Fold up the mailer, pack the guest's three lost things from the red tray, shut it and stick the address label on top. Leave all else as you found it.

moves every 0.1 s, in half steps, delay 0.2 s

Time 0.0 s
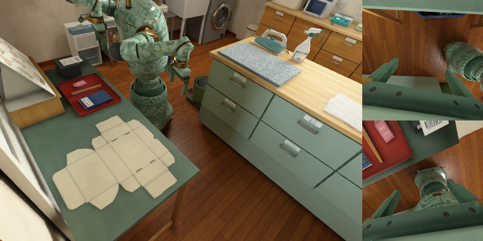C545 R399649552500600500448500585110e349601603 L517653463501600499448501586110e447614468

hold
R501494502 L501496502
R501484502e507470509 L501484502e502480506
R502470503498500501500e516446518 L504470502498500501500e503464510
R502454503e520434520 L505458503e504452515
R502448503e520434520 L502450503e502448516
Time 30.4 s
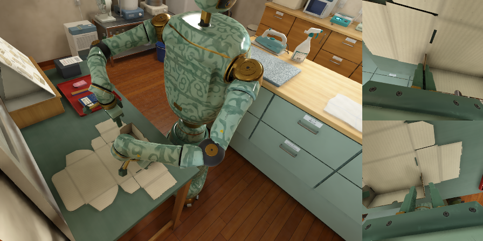C545 R451671411513598512433500574037e424619474 L493688378536587532433500575002e547632348

R490510510493500508506 L504498505
R489512511495500507500
R491512512492500506506 L495498497498500501500
R493510511492500506500e500518523 L482486484490500510500
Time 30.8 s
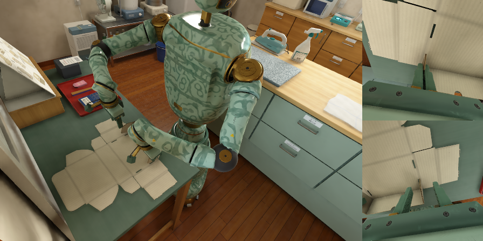C545 R449673413508599508433500574048e423620477 L495687379520596518433500574002e553632346

R493510511493500508506 L474476470484500518514
R493510511493500508500 L478474456484500518500
R490514513495500507503 L492478451486500514506e521496491
R483518521495500504500 L512492457490500510500
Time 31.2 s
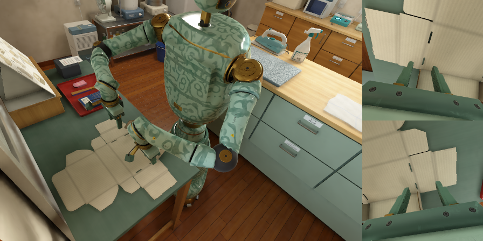C545 R447675415503600503433500574060e423623482 L491684375513598512433500574044e553631345

R475522530497500500505 L533506461496500508510
R465528540498500497500 L548514457498500507500
R461538544498500497505 L556520451496500508510
R461546544498500497500 L553534454496500508500
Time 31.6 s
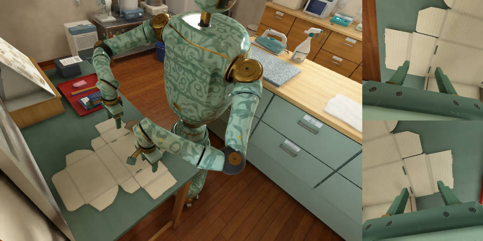C545 R444679419500600499433501574068e423626489 L493683366505600506433499574060e560631343

R467548539 L546542459498500507505
R477540529497500500500 L532538470499500506500
R485530517497500500500 L518530481498500504500
R492520509 L508522491
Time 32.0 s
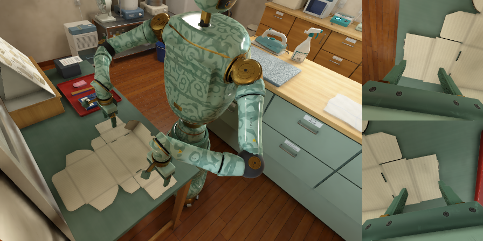C545 R436688428503600498433503574073e424630501 L504689356499600504433496574075e576633343

R497516502500500500503 L503516498
R502514499 L500514500
R503512500 L498512501e499512508
hold
